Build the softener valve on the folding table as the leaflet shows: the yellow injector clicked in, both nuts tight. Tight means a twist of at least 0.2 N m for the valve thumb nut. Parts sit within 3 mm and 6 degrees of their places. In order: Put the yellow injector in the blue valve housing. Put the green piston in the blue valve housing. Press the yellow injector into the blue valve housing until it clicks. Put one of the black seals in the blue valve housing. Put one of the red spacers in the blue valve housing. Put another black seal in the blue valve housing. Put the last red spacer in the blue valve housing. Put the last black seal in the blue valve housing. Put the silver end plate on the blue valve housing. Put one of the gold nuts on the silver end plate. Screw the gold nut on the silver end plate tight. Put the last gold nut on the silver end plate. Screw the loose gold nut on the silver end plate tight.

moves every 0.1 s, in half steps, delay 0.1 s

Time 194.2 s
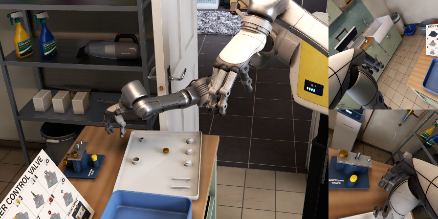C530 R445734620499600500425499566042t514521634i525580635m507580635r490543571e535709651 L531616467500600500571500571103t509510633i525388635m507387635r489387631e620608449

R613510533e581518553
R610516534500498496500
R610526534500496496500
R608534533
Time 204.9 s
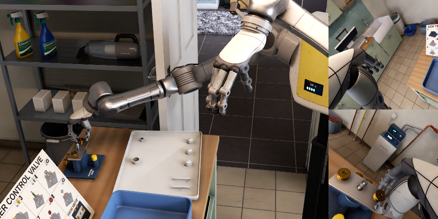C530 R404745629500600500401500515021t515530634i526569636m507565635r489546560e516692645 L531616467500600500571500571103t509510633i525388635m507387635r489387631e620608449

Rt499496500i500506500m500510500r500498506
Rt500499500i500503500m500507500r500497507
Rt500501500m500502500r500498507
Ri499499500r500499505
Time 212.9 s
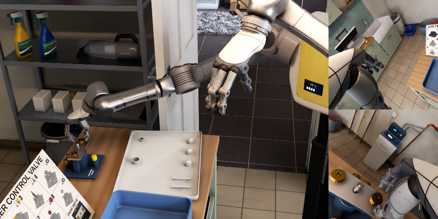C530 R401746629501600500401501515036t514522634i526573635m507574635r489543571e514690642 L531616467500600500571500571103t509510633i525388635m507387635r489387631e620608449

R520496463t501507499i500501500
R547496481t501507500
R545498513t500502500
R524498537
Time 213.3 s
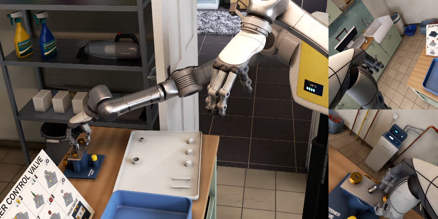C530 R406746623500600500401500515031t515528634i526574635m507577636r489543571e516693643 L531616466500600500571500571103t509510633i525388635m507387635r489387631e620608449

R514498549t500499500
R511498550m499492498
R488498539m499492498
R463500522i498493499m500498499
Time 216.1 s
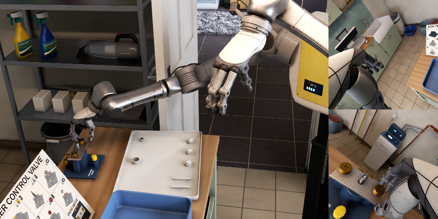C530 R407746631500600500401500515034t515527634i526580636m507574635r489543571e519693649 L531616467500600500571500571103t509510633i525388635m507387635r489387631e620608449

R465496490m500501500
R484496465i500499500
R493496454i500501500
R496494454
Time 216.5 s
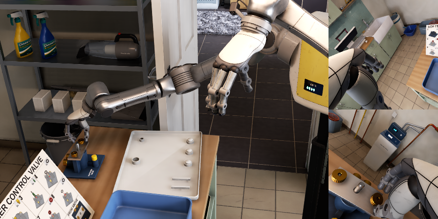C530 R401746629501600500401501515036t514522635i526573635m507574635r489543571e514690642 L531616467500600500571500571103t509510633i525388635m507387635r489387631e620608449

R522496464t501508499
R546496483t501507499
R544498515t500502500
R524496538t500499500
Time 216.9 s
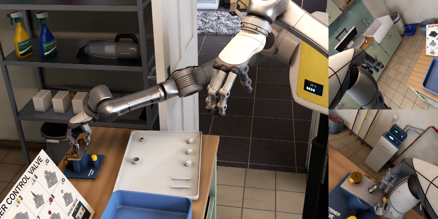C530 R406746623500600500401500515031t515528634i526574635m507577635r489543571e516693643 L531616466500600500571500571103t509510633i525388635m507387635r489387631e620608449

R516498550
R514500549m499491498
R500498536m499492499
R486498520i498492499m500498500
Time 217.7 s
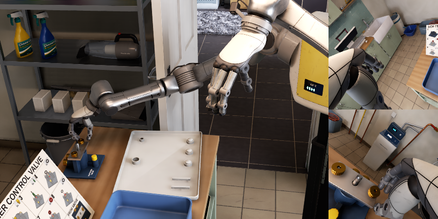C530 R405746633501600500401501515030t515527634i525573635m507574635r489543571e517692647 L531616467500600500571500571103t509510633i525388635m507387635r489387631e620608449

hold
hold
R504496500
R504496500
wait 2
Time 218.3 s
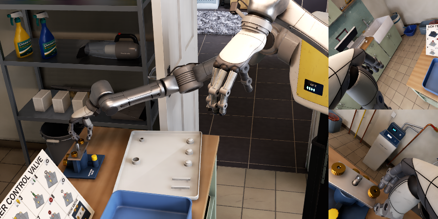C530 R405746633500600500401500515031t515527634i525574635m507574635r489543571e517692647 L531616467500600500571500571103t509510633i525388635m507387635r489387631e620608449

R494496504
R486496502
R487494485
R495496464
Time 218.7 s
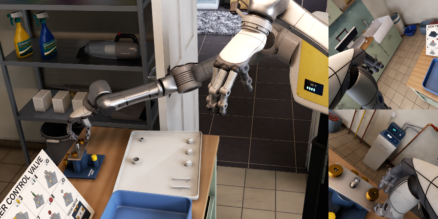C530 R402746633501600500401501515031t515527634i525574635m507574635r489543571e516691645 L531616467500600500571500571103t509510633i525388635m507387635r489387631e620608449

R496496454
R497496452
R517496466
R540498486t500503500
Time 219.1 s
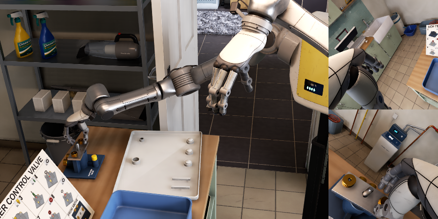C530 R401746624500600500401500515032t514526634i525574635m507574635r489543571e513691640 L531616467500600500571500571103t509510633i525388635m507387635r489387631e620608449

R539498515t500501500
R522496537
R514498549
R512498548m499492498e506490525
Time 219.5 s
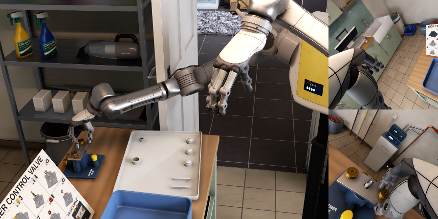C530 R406746627500600500401500515034t515527634i526576635m507580636r489543571e518694646 L531616467500600500571500571103t509510633i525388635m507387635r489387631e620608449

R491498536m500494499
R471498519i499493499m500499500
R470496488
R486496464i500499500
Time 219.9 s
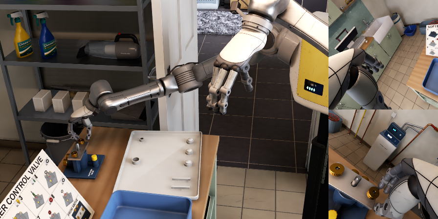C530 R403746633501600500401501515030t515527634i526574635m507573635r489543571e516691647 L532616467500600500571500571103t509510633i525388635m507387635r489387631e620608449

R493496454m500501500
R498494454
R519496467
R541498485
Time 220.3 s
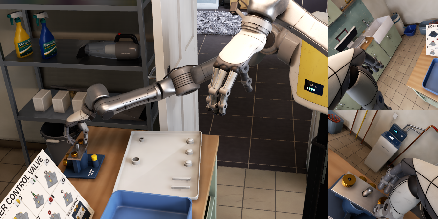C530 R402746624500600500401500515032t515526634i526574635m507574635r489543571e514691641 L531616467500600500571500571103t509510633i525388635m507387635r489387631e620608449

R537498516
R522496537
R514498549
R512500548m499492499
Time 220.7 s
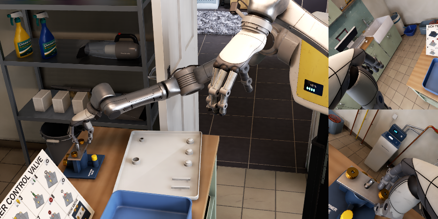C530 R406746627500600500401500515035t515527634i526575635m507580636r489543571e518694646 L531616467500600500571500571103t509510633i525388635m507387635r489387631e620608449

R492500539m499492499
R472498522i498493499m500497500
R471494490m500501500
R485494466i500499500
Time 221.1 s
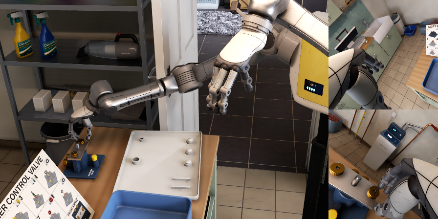C530 R403746633501600500401501515030t515527634i525574635m506572635r489543571e517691647 L532616467500600500571500571103t509510633i525388635m507387635r489387631e620608449

R494496453i500501500
R496496454
R519498467
R540496486
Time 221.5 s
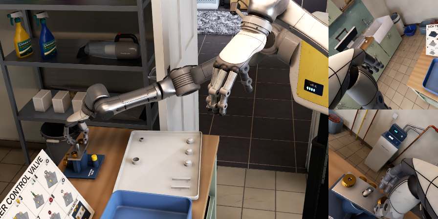C530 R401746624500600500401500515032t515526634i525574635m507574635r489543571e514691640 L531616467500600500571500571103t509510633i525388635m507387635r489387631e620608449

R538498514
R520496537
R514498549
R513498551m499492498
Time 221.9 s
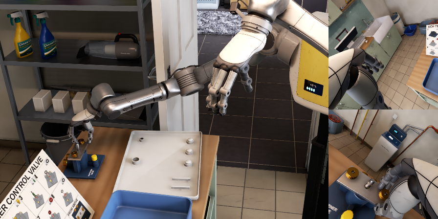C530 R406746627500600500401500515035t515527634i526576635m507580637r489543571e518694646 L531616467500600500571500571103t509510633i525388635m507387635r489387631e620608449

R492498539i499496500m500493498
R470498521i499492499m500498499
R470496488m500501500
R486496464i500499500
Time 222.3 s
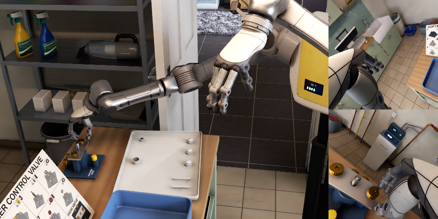C530 R403746633501600500401501515030t515527634i526574635m507573635r489543571e516691646 L532616467500600500571500571103t509510633i525388635m507387635r489387631e620608449

R494496453i500501500
R498494454
R519496467e504508497
R540498486
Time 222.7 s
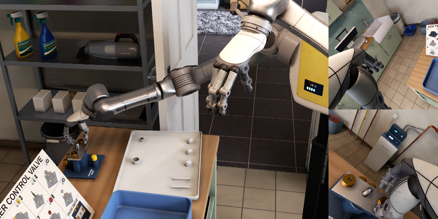C530 R402746624500600500401500515032t515526634i526574635m507574635r489543571e514691640 L531616467500600500571500571103t509510633i525388635m507387635r489387631e620608449

R538498514
R520494537
R514498549m499494499
R515498547m499491498
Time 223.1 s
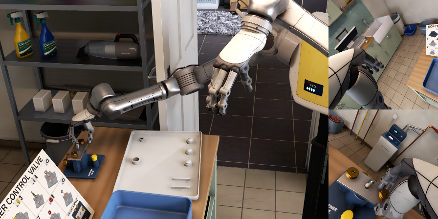C530 R406746627500600500401500515035t515527634i526575635m507580636r489543571e518693647 L531616467500600500571500571103t509510633i525388635m507387635r489387631e620608449

R501498525m500493499
R486498502i498492499m500498500
R484496483i498492499m500501500
R491496478500494500500i499495499m500502500
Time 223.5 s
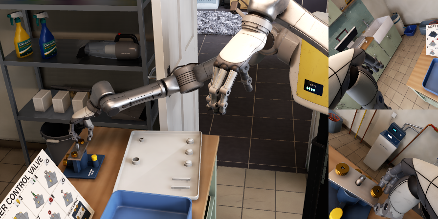C530 R405746631500600500401500515030t515527634i526575635m507572635r489543571e518692648 L532616467500600500571500571103t509510633i525388635m507387635r489387631e620608449

R498498486500466500500i500499500
R502496496499436502500i501501500
R505494504499418502500i501502500
R505494504499420502500i500502500
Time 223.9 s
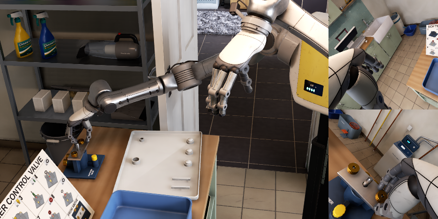C530 R404746628501600500401501485030t515527634i526573635m507574635r489543571e516689648 L531616467500600500571500571103t509510633i525388635m507387635r489387631e620608449

R504494502499448502500
R503494499497478501500
hold
R504494500500500500500
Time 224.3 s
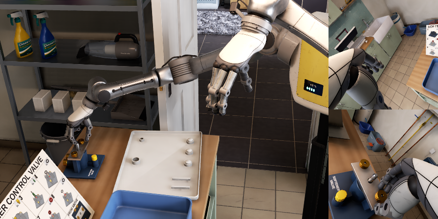C530 R404746628500600500411500455031t515527634i525574635m507574635r489543571e513683650 L531616467500600500571500571103t509510633i525388635m507387635r489387631e620608449

hold
hold
Rt500502500i500499500m500499500
Rt501505500i500496500m500496500
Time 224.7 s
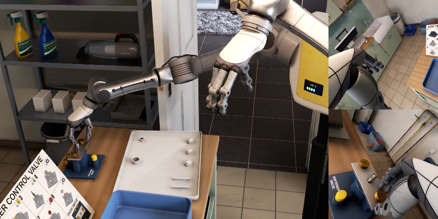C530 R404746628500600500410500456031t515527634i525574635m507574635r489543571e513683650 L531616467500600500571500571103t509510633i525388635m507387635r489387631e620608449

hold
Rt501504500i500496500m500496500
Rt501504500i500496500m500496500
Ri500496500m500496500
Rt500499500i500496500m500501500
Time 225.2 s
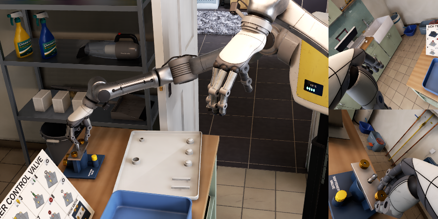C530 R404746628500600500410500456021t516532634i526569635m507569635r489543571e513683650 L531616467500600500571500571103t509510633i525388635m507387635r489387631e620608449

Rt501514496i499494498m500493497r500500499
R504498500500502500500t503530488i498487495m499486493r500500497
R504500500500516500500t504533486i498485494m499484493
R504500500500532500500t503529488i498487495m499487494r500500497
R503500499500550500500t503531487i497486495m500486494r500500497
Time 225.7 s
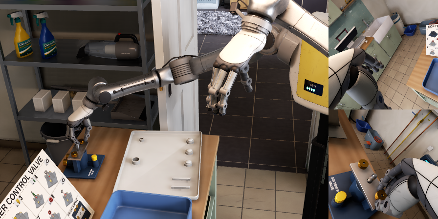C530 R404746628500600500407500462016t516535634i526567635m506568634r489543569e513684650 L531616467500600500571500571103t509510633i525388635m507387635r489387631e620608449

R503500499500562500500t504534485i497484494m500484493r500500497
R503500499500568500500t504538482i497481493m499482492r500500497
R503500499502570501500t505539480m499481491r500501497
R503500499502570501500t505540480r500501497
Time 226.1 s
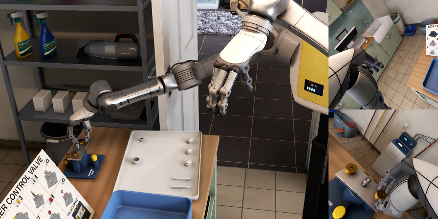C530 R404746628501600499400501504016t516535634i527567635m506567634r489543565e516689648 L532616467500600500571500571103t509510633i525388635m507387635r489387631e620608449

R504500497501570503500t505539480i495481492m500483492r500501497
R501500498502566501500t505539480
R501500498502562501500t505539480r500501498
R501498498500554500500t505540480
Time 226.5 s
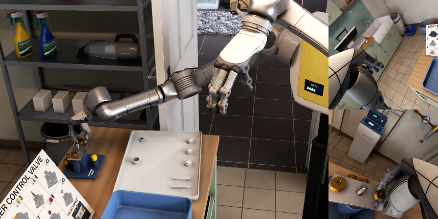C530 R404746628500600500412500548015t516535634i528566635m507566634r489544562e514693639 L532616467500600500571500571103t509510633i525388635m507387635r489387631e620608449

R502498501503544499500t505540480r500502499
R505498503503526499500t505539480i495483493
R505498503t505540480
R505498504500504500500t505539480m499480490
